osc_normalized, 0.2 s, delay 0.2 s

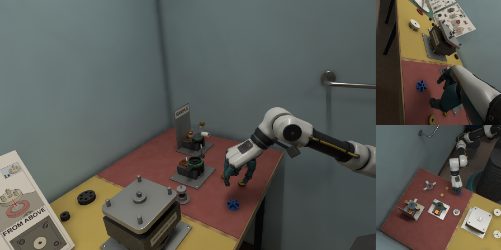R 447 -280 77, 17 -4 -98, 66 74 8, 27, tips 15 18 124, 15 75 126, 6 43 75, -10 40 67, -21 39 59. Base. Camera 232 261 526, 53 -75 -40, -83 -55 -7

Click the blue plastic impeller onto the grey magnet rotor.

[0.004, 0.000, -0.002, 0.000, 0.000, 0.000, 0.45, 0.000, 0.000, 0.000, 0.000, 0.000, 0.000, 0.000, 0.000, 0.000, 0.000, 0.000, 0.000, 0.000, 0.000, 0.000, 0.000, 0.000, 0.000]
